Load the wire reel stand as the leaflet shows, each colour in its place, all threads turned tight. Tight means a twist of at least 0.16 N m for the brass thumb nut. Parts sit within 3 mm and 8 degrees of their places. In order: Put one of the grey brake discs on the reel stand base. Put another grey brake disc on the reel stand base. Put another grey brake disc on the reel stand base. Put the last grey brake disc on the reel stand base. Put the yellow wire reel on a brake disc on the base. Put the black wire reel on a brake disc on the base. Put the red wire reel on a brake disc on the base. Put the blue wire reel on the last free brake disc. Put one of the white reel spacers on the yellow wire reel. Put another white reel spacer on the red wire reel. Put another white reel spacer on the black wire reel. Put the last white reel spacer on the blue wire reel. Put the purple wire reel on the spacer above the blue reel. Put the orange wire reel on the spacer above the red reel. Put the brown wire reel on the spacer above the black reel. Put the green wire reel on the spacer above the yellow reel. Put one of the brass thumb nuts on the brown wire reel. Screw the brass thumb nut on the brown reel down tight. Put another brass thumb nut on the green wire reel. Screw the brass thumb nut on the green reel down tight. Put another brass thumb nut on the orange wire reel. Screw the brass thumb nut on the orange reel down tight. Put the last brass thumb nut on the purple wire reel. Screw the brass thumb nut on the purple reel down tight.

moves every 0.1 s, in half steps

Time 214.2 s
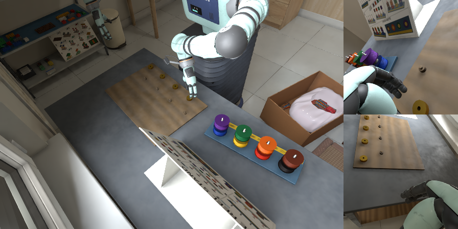C553 R411644507531589533502534406081t513490603i518589604m503590605e428596580 L509671414500600500463500593039t513487605i520436605m505435606e538589387

L503510500500494500500e494508502
L503502500e500502497
hold
hold
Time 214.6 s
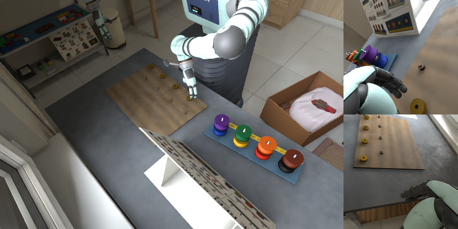C553 R411644507531589533502534406081t513490603i518589604m503590605e428596580 L509672414500600500461500592039t513487605i520436605m505435606e537590388

hold
hold
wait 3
L503512498
L503528498
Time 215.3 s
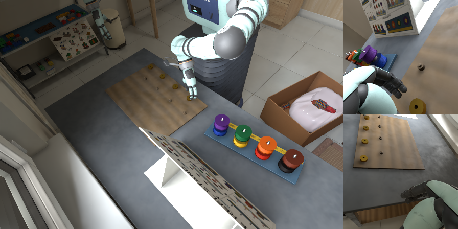C553 R411644507531589533502534406081t513490603i518589604m503590605e428596580 L509673414500600500461500592039t513487605i520436605m505435606e537591387

L502528499
L502522499e492512503
L503514500e491502504
L504506502e494498502
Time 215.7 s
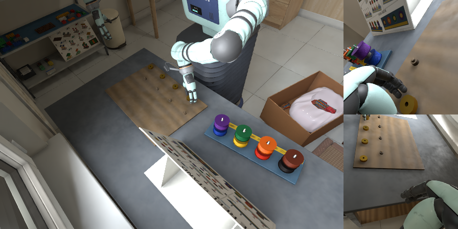C553 R411644507531589533502534406081t513490603i518589604m503590605e428596580 L509679414500600500461500592039t513487605i520436605m505435606e535594388

Le497498502
L502498499
hold
L503498500t500497500i500503500m500504500
